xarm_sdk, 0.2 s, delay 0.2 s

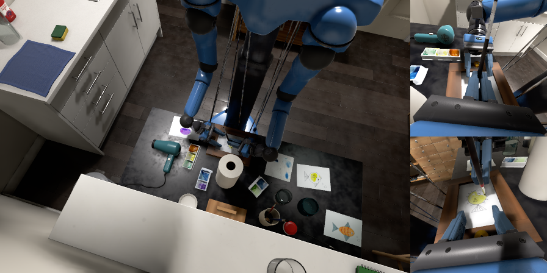R 257 -22 38, -7 87 -49, 100 8 0, 60. L 272 35 93, -14 -89 -44, -99 15 0, 8. Base. Camera 773 73 1244, -38 -14 -91, -38 93 2
right.set_servo_cartesian([257.0, -22.2, 38.0, 180.0, -60.5, 94.4])
right.set_gripper_position(542)
left.set_servo_cartesian([271.6, 34.7, 93.2, -179.5, -63.9, -99.3])
left.set_gripper_position(76)
base.move(0.0, 0.0, 0.0)

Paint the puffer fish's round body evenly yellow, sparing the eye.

right.set_servo_cartesian([256.6, -22.1, 34.0, 180.3, -59.8, 94.0])
left.set_servo_cartesian([264.2, 50.3, 93.0, -179.6, -63.7, -99.1])
left.set_gripper_position(0)
